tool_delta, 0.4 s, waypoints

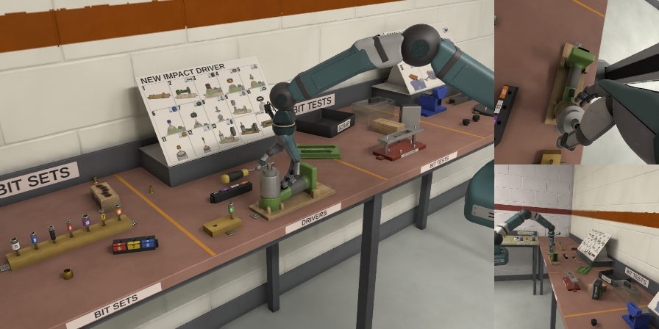R 49 574 1248, -59 80 -8, 79 60 10, 75, tips 15 2 125, 22 93 126, 4 93 126. Base. Camera 690, -2 40 92, 100 4 0

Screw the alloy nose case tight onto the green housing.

R504497503500447429504t500497500i499501500m500501500 B500500500
